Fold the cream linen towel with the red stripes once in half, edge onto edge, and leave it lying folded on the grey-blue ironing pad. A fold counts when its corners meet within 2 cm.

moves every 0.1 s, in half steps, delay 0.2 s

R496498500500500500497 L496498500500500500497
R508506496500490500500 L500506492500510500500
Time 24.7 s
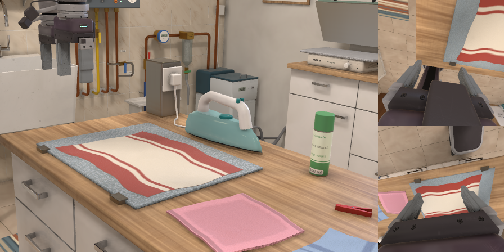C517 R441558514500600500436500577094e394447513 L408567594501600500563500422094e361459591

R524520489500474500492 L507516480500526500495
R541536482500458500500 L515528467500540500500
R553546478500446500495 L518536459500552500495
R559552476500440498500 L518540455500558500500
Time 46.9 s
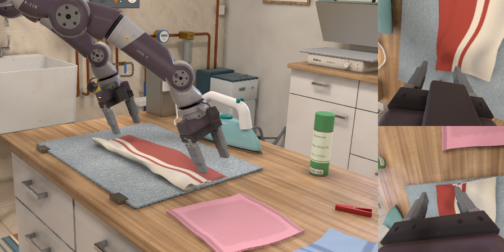C517 R521608522539592501430530436067e437522517 L461606592535594501429528435066e380518590

R461430472 L463428472
R465448475e477446485 L469446473
R477470485 L481470485
L492488494
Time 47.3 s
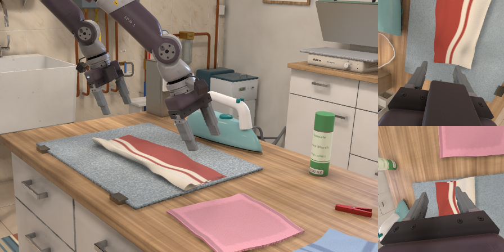C517 R514593516539592502430531436067e435500514 L454591587536593501429528435066e379496587

hold
R498498502500500500500
R496496500
hold
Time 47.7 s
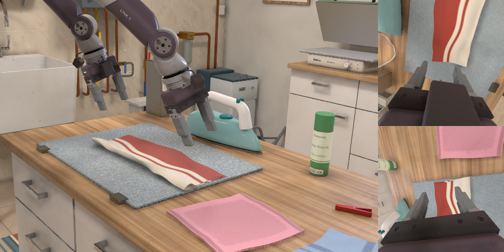C517 R513591515539592501430531436067e433497513 L453589586535594501429528435066e377491586

hold
hold
hold
hold
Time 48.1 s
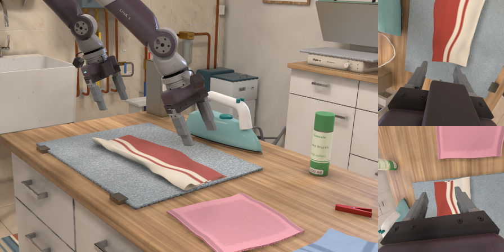C517 R513591515539592502430531436067e433497513 L452588586535594501429528435066e377491586

hold
hold
hold
L496498500
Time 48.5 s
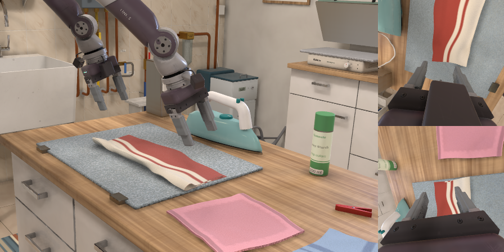C517 R513591515539592502430531436067e433497513 L453589586535594501429527435066e377491586

hold
hold
hold
hold
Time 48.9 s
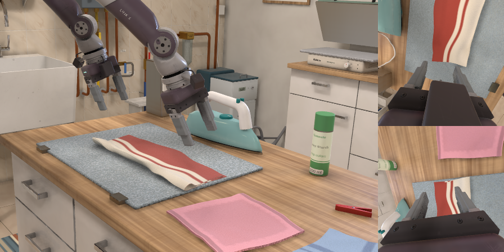C517 R513591515539592502430531436067e433497513 L453588586535594501429527435066e377491586

done
